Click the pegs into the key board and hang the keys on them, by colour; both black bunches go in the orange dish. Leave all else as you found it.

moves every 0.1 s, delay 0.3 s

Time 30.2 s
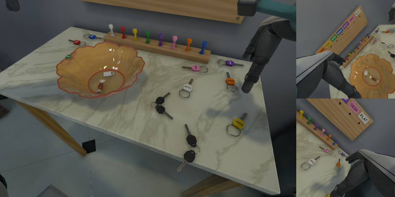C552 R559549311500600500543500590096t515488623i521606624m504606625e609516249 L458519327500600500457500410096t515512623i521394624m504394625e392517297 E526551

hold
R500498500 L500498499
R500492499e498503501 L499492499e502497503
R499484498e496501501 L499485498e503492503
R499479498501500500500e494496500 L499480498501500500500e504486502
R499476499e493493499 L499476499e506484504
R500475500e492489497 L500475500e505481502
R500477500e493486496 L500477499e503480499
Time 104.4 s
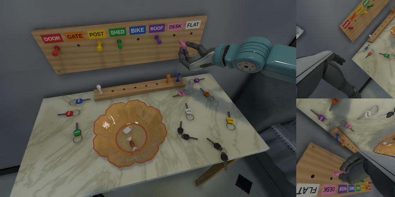C549 R540568373457488589452587488008t515533625i525555626m506557626e625545287 L389565293500600499508500400096t515512623i521394624m504394625e373535201 E487549

hold
R494495506
R489491511e490497513
R489493510e491496512
R492498507
R494501505
R495501505
R497501505
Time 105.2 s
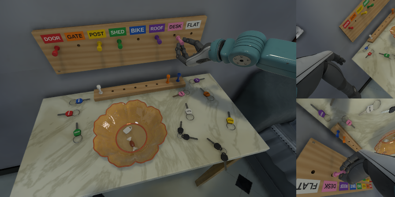C549 R536566376457488589452587488008t515533625i525555626m506557626e622544291 L389565293500600499508499400096t515512623i521394624m504394625e373535201 E487549

R499500504
R500499503
R500500502t500511496i498495498m500494497
Rt500512496
Rt500514496i498494498m500493497
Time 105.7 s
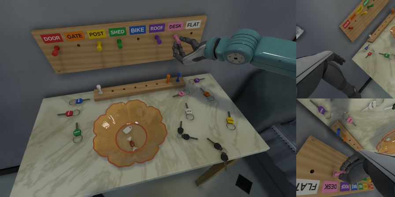C549 R534566379457488589452587488008t515533625i525555626m506557626e620545293 L389565293500600500508500400096t515512623i521394624m504394625e373535201 E487549

hold
hold
R500500503
R500499504t500510497i499495498m500494498
R500499504t500503499i500499499m500498499
Rt500499500i500501500m500501500
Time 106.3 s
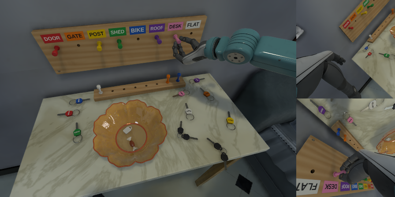C549 R534566379457488589451587488008t515534624i524555626m506557626e620545293 L389565293500600500508500400096t515512623i521394624m504394625e373535201 E487549

Rt500499500i500502500
Rt500499500i500502500m500502500
Rt500498500i500503500m500503500
Rt501495500i500507500m500506500
Ri500508500
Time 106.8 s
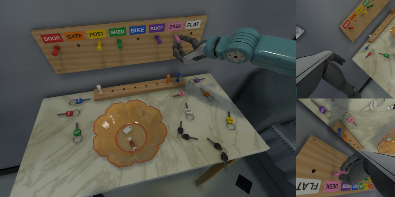C549 R535566380457488589452587488011t514532625i524556625m506558626e620545294 L389565293500600500508500400096t515512623i521394624m504394625e373535201 E487549

Rt501499500i500505500m500503500
Rt500502500
R500500499t500499500i500502500m500502500
R502501492
R502502486499501500500t500498500i500502500m500502500
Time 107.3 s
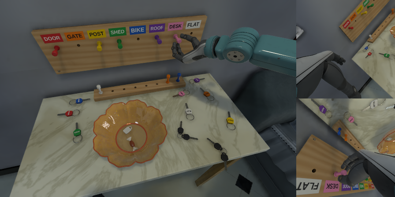C549 R534566380457488589452587488022t515528625i524564625m506564626e619544294 L389565293500600499508500400096t515512623i521394624m504394625e373535201 E487549

R499504488497506499500
R494505493494511498500
R491507495492514498500
R491506496493514499500
R495503501496509499500
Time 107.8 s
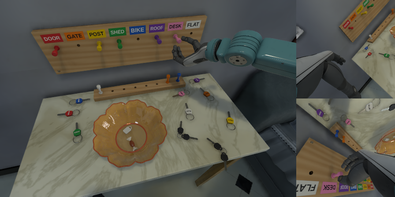C549 R534567376462491592452587488025t515527625i524566625m506566626e619546294 L389565293500600500508500400096t515512623i521394624m504394625e373535201 E487549

R497501506498504500500
R498500508
R497500510
R497499512
R497499513
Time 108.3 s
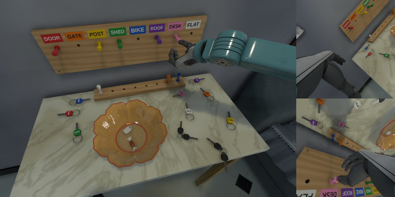C549 R532570376478500597451586489025t515527625i524566625m506566626e614548299 L389565293500600500508500400096t515512623i521394624m504394625e373535201 E487549

R497500512t500499500
hold
R499501510
Rt500497501
R499501508
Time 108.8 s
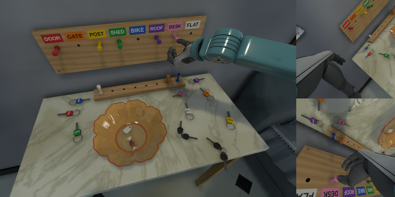C549 R531569378478500598451586489023t515529624i524566625m506566626e613548300 L389565293500600500508500400096t515512623i521394624m504394625e373535202 E487549

R500501503
R501501497t499496502
R504503491496501503500
R507506487492505506500
R507508489489508508500t500501500
R505510495488509510500t501502499
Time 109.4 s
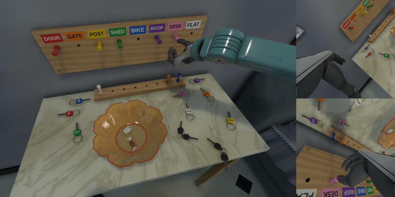C549 R532569377478500598451587489025t515527624i524566625m506566626e614548299 L389565293500600499508499400096t515512623i521394624m504394625e373535201 E487549

R505511499488509511500
R505511499488509511500
R504511499488510511500
R503511500487510510500
R502511501487510510500
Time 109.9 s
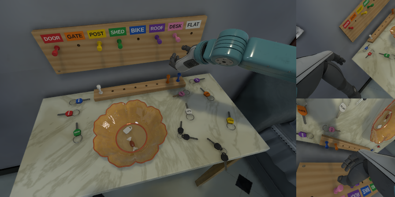C549 R536575373491518598435573481025t515527624i524566625m506566626e615549297 L389565293500600499508500400096t515512623i521394624m504394625e373535201 E487549

R502510500488510511500
R502510500488510511500
R501510500488509510500
R500510500488509510500
R499510500487510511500
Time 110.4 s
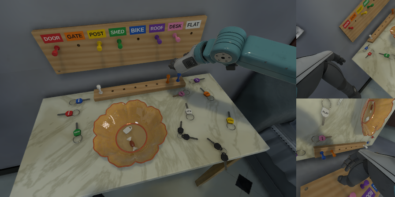C549 R538581373504539592418554480025t515527624i524566625m506566626e614551298 L389565293500600499508500400096t515512623i521394624m504394625e373535201 E487549

R499510500487510511500
R498509500488510510500
R498509500488510510500
R498509500487510510500
R497508500487510510500e496500503
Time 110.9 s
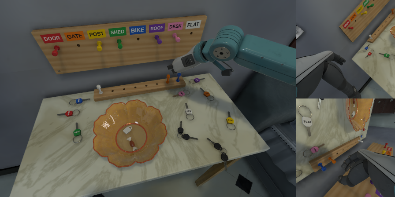C549 R538587372509559580408535485025t515527624i524566625m506566626e613552299 L389565293500600499508500400096t515512623i521394624m504394625e373535201 E487549

R496508500488510511500
R496508501488509511500
R496509501487509510500
R495507502487510510500
R494507502487510510500
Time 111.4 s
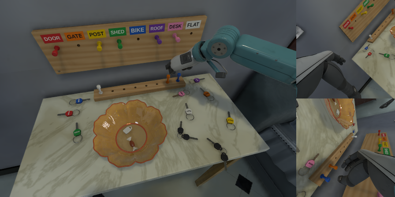C549 R536593371509579560401512498025t515527624i524566625m506566626e610554300 L389565293500600500508500400096t515512623i521394624m504394625e373535201 E487549

R494507503488509510500
R493508506488509510500
R492509510487510510500
R491509513488509509500
R494508513492506506500
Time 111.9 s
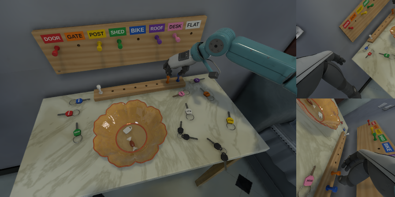C549 R533598372502592539401496515025t515527624i524566625m506566626e606557302 L389565293500600499508500400096t515512623i521394624m504394625e373535201 E487549

R496506511496503503500
R498503506
hold
hold
hold
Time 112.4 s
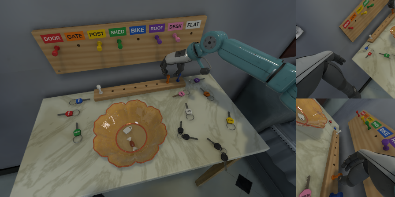C549 R529602377494597524405488528025t515527624i524566625m506566626e599560306 L389565293500600499508500400096t515512623i521394624m504394625e373535201 E487549

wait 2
R499506505
R499512509
R498514509
R499512505t500503500i500497500m500496500
R499509502t500505500i500495500m500494500
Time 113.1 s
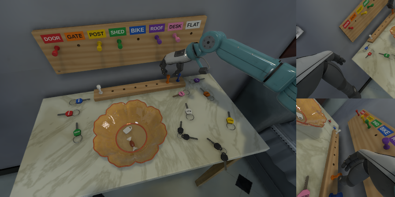C549 R529603379495597524405488527025t515527624i524566625m506566626e597561306 L389565293500600500508500400096t515512623i521394624m504394625e373535201 E487549

R500506501i500495500
Rt500504500i500495500m500494499
Rt500504500i500495500m500494500
Rt500504500i500495500m500494500
Rt499500500i500494500m501500500
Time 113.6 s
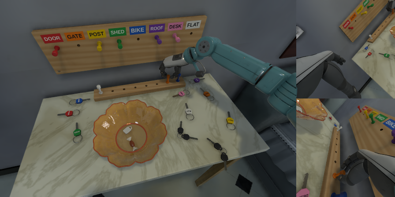C549 R528608381495597524405488527015t516531624i524562625m506561626e595563307 L389565293500600499508500400096t515512623i521394624m504394625e373535201 E487549

Ri500494500m500501499
hold
R500500500t501508498i499499499m500494498
R500497500t502513497i499498498m500492498
R500493500t501510498i499499499m500495499
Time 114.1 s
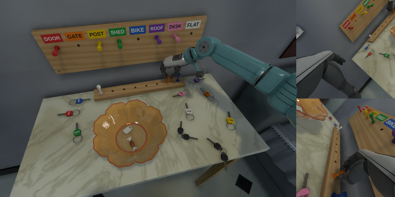C549 R528608381495597524405488527011t515531625i524555626m506559626e595562307 L389565293500600499508500400096t515512623i521394624m504394625e373535201 E487549

R500488500t501510498i499497499m499495499
R500485499501499500500t500510497m499494497
R499484491507497499500t501511497i499495498
R497484481514495498500m500493497e525493489
R493484476517494497500
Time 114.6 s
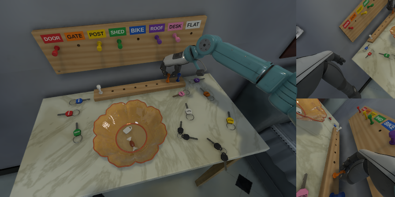C549 R528606381495597524405488527009t516533625i524556626m507558626e595561307 L389565293500600499508499400096t515512623i521394624m504394625e373535201 E487549

R487483476517493497500
R480484477517493497500
R475485478517493498500
R471485478517493497500
R467485478517493497500
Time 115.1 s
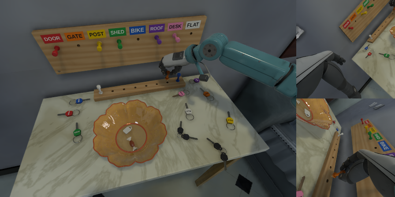C549 R525597373495589545402487516008t516533625i524555625m507557626e605559302 L389565293500600500508500400096t515512623i521394624m504394625e373535201 E487549

R463485480517493497500
R462486481517493497500
R459486482517493497500
R458487483517493497500
R457488485518493497500
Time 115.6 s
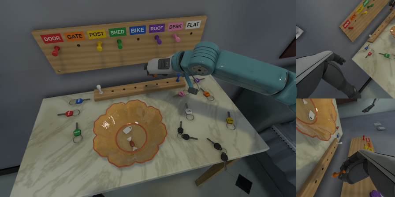C549 R507587361491569572401490498008t516533625i524555625m507557626e601563303 L389565293500600499508499400096t515512623i521394624m504394625e373535201 E487549

R456489485518493497500
R456489487517493498500
R457490489517493498500
R458491491518493497500
R460492492518493497500
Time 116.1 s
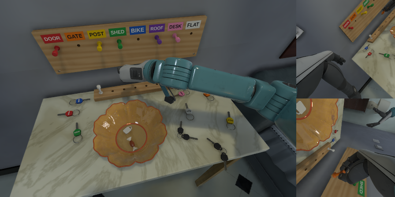C549 R486580353485546588401497484008t516533625i524555625m507557626e587569307 L389565293500600499508499400096t515512623i521394624m504394625e373535201 E487549

R463493494517493497500
R466494496517493497500t499511497i499497499m499493497e474500503
R469495499518494497500e478499502
R473497502517493497500
R478498504517493497500
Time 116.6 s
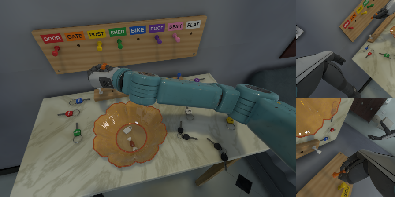C549 R462574348473514595405510472008t516533625i524555625m507557626e567572309 L389565293500600499508499400096t515512623i521394624m504394625e373535201 E487549

R483499505516493498500t500512496i499496498
R489500506512495498500m500492496
R494500506507497499500
R497500504503499499500
R499500502t500513496i499496499
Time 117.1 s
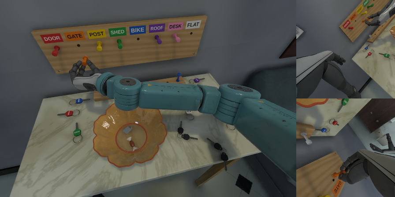C549 R450571350462486592409524466008t516533625i524555625m506557626e560572309 L389565293500600499508500400096t515512623i521394624m504394625e373535201 E487549

hold
hold
hold
Rm500492496
Rt500514495i499495498
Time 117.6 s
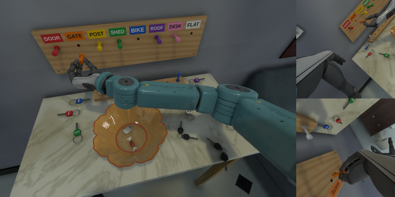C549 R448571351461483590410527466008t516533625i524555625m506557626e560572309 L389565293500600499508500400096t515512623i521394624m504394625e373535201 E487549

Rm499491496
hold
hold
R497493506502502501500
R494486512504503501500
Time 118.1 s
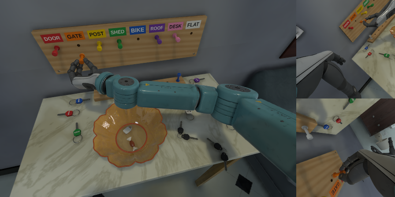C549 R448571351461483590410527466008t516533624i524555625m506557626e560572309 L389565293500600499508500400096t515512623i521394624m504394625e373535201 E487549

R492488511
R493494507501501500500
R494498505
R495498504
R497500505
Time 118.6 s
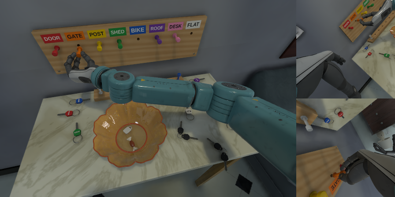C549 R446566355464479591409527470008t516533624i524555625m506557626e556570309 L389565293500600499508500400096t515512623i521394624m504394625e373535201 E487549

R499500504
R500500503
hold
hold
hold
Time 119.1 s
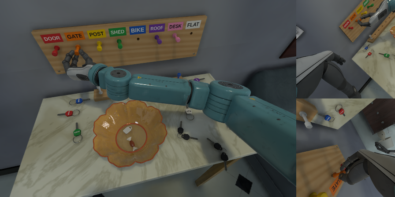C549 R444566357464479591409527470007t516534624i524555625m506557625e554570310 L389565293500600500508500400096t515512623i521394624m504394625e373535201 E487549

R501501503
R501501504t500510497i499497499m500493497
R500501504t500503499i500499500m500498499
Rt500499500i500501500m500501500
Rt500499500i500501500m500502500
Rt500499500i500502500m500502500
Rt500498500i500503500m500503500
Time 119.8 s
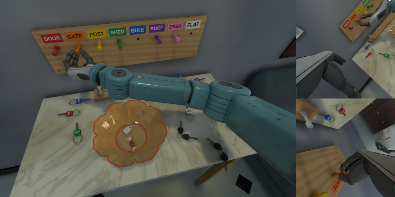C549 R444566358464479591409527470009t516533624i524555625m506557626e554570310 L389565293500600500508500400096t515512623i521394624m504394625e373535201 E487549

Rt500496500i500505500m500504500
Ri500504500m500504500
Rt500499500i500504500m500503500
Rt500501500i500503500
R500500499t500499500i500504500m501503500
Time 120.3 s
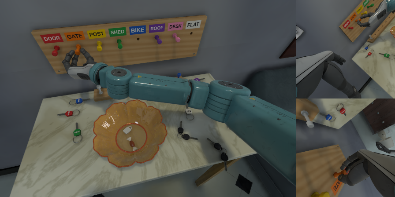C549 R444566359464479591409527470018t515529624i524560625m506562625e554570309 L389565293500600499508499400096t515512623i521394624m504394625e373535201 E487549

R501500493i500504500m501503500
R502500487499501500500
R497500487495504499500i500502500
R491499491490508497500t500499500
R488499494487509496500
